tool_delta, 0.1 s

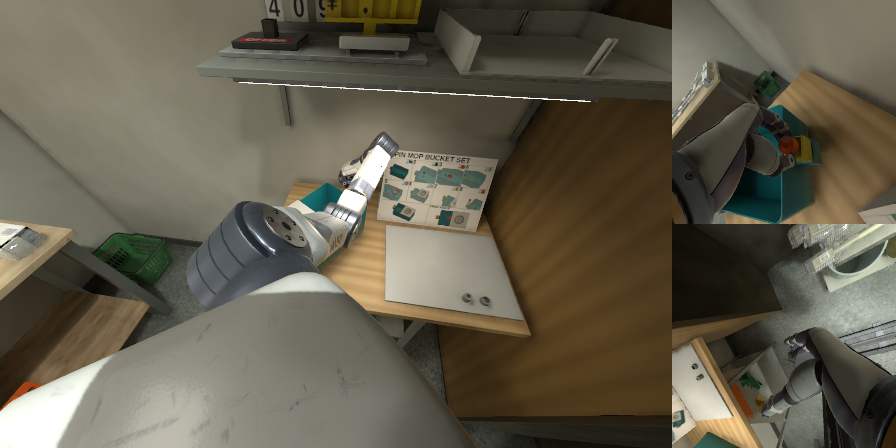R 378 538 -248, -11 40 91, 39 86 -33, 96, tips 15 -12 123, 21 106 124, 4 106 125, -13 107 122, -28 104 102. L 61 573 702, 0 100 0, 93 0 -37, 22, tips 15 -28 124, 24 -66 125, 6 -65 125, -10 -40 63, -21 -39 57. Base. Head 62 49. Camera 752, 0 76 65, 100 0 0

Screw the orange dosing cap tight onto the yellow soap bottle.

R500500500 L500500500500500557485t501489497i499508498m500505498r500500497l501499498 B500500500 E500500
